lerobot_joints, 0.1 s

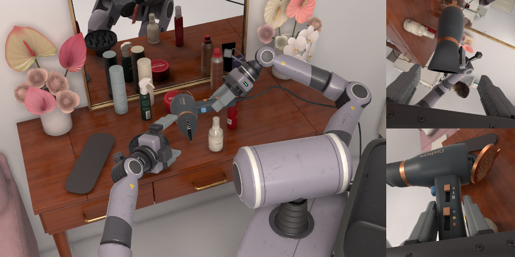R joints 46 101 -26 104 -39 66 -20, 407 -384 206, 52 65 -55, 57 -75 -35, 42. L joints 106 16 -86 83 -26 34 52, 430 -146 269, -9 -97 -23, 18 -24 95, 94. Torso joints 151. Camera -62 767 1242, 31 -67 -68, -91 -41 -1
{"right_j1.pos": 46.0, "right_j2.pos": 100.9, "right_j3.pos": -25.6, "right_j4.pos": 103.8, "right_j5.pos": -39.1, "right_j6.pos": 65.7, "right_j7.pos": -19.5, "right_grip.pos": 45, "left_j1.pos": 106.1, "left_j2.pos": 15.9, "left_j3.pos": -86.3, "left_j4.pos": 83.4, "left_j5.pos": -26.5, "left_j6.pos": 34.4, "left_j7.pos": 52.0, "left_grip.pos": 100, "t1.pos": 150.9}

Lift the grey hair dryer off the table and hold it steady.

{"right_j1.pos": 46.7, "right_j2.pos": 101.8, "right_j3.pos": -29.6, "right_j4.pos": 105.2, "right_j5.pos": -37.4, "right_j6.pos": 62.5, "right_j7.pos": -22.3, "right_grip.pos": 35, "left_j1.pos": 109.9, "left_j2.pos": 12.9, "left_j3.pos": -88.2, "left_j4.pos": 79.8, "left_j5.pos": -28.8, "left_j6.pos": 38.6, "left_j7.pos": 51.4, "left_grip.pos": 100, "t1.pos": 151.1}
